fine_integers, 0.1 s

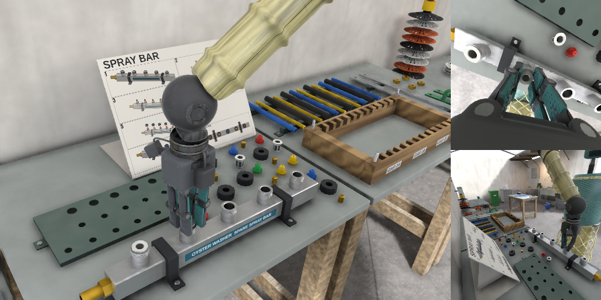R 673 102 109, -1 0 -100, -6 -100 0, 22. Base. Camera 273 530 613, 52 -68 -52, -77 -63 6
67270,10173,10894,-31369,996,103,2228,0,0,0

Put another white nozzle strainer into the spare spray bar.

67290,10158,10874,-31368,981,101,3740,2,0,-1
